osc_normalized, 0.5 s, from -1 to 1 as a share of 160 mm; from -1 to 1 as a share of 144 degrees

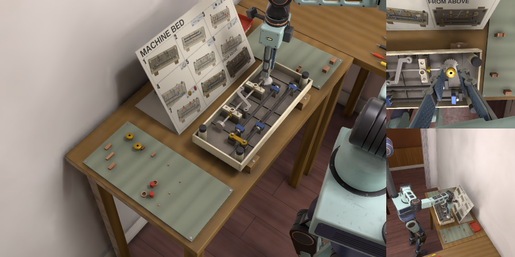R 350 -338 103, 0 0 -100, -2 -100 0, 30. Base. Camera 160 663 1093, 25 -56 -79, -92 -40 -1

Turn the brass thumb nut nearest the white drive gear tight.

[0.000, 0.000, 0.000, 0.000, 0.000, -0.002, 1.00, 0.000, 0.000, 0.000]
